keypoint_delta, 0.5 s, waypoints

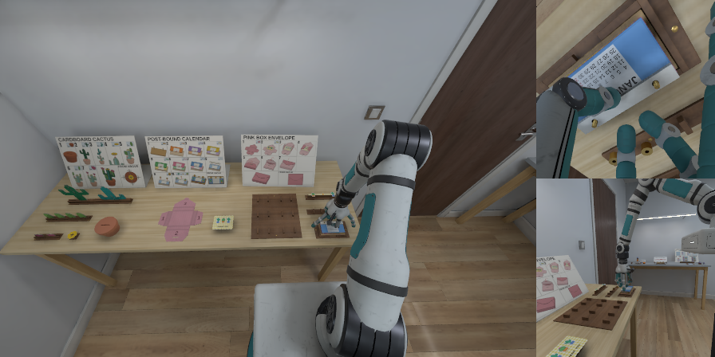R 317 888 503, 0 100 0, 0 0 100, 26, tips 0 -21 146, 99 -32 141, 13 16 147, -12 17 147, -95 -31 142. Base. Camera 936, 0 75 66, 100 0 0

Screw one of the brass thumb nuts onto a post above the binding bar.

R529493573503500505497500496t500501500i514496489m500500500r500500500l483494489 B500500500
